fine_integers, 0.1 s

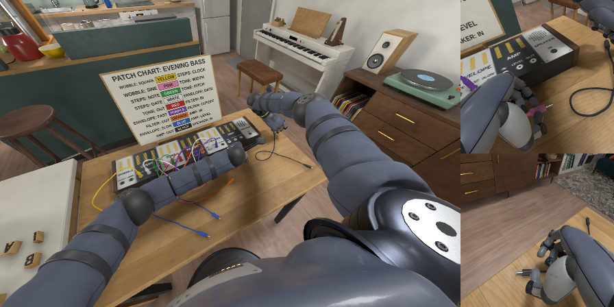R 609 -497 44, 22 -34 -91, -83 -55 0, 10, tips 17 29 107, 18 65 108, 6 43 74, -10 41 66, -21 39 60. L 502 -258 33, -2 -41 -91, -100 4 0, 0, tips 18 -35 106, 19 -56 108, 6 -44 64, -10 -41 58, -22 -41 52. Base. Camera 121 -29 605, 58 -24 -78, -38 -93 0
60889,-49703,4417,25491,-13720,5393,1010,1744,2910,10669,1794,6529,10757,635,4311,7422,-953,4056,6627,-2094,3930,5952,50154,-25765,3287,19462,-20185,4140,0,1810,-3503,10590,1859,-5596,10771,632,-4360,6396,-999,-4062,5766,-2169,-4093,5203,0,0,0

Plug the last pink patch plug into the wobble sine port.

60882,-49693,4424,25488,-13718,5396,1020,1741,2902,10670,1796,6531,10752,635,4315,7436,-957,4082,6561,-2159,3932,5893,50109,-25761,3269,19411,-20225,4130,0,1899,-4231,10245,2001,-4873,10419,630,-4408,6287,-1003,-4119,5710,-2132,-4096,5193,4,-1,2
